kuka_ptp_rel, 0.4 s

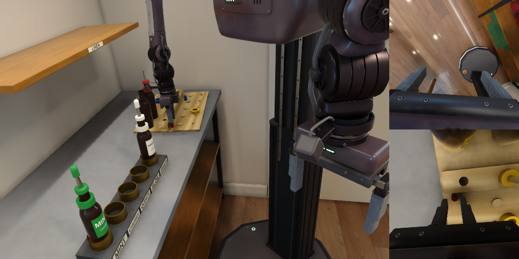R joints 52 93 -134 102 -8 -10 136, 107 -482 57, 0 0 -100, -72 -69 0, 24. L joints -29 98 14 125 -74 -3 127, 336 365 297, 0 0 -100, 0 -100 0, 110. Torso joints 931. Base. Camera 678 529 637, -49 -72 -49, -79 61 -11

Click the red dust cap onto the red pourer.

R: PTP_REL {A1 -1.87, A2 -4.66, A3 -1.42, A4 -3.68, A5 3.37, A6 0.68, A7 2.62}
L: PTP_REL {A1 -0.07, A2 0.07, A3 0.02, A4 -0.04, A5 0.07, A6 0.04, A7 -0.01}
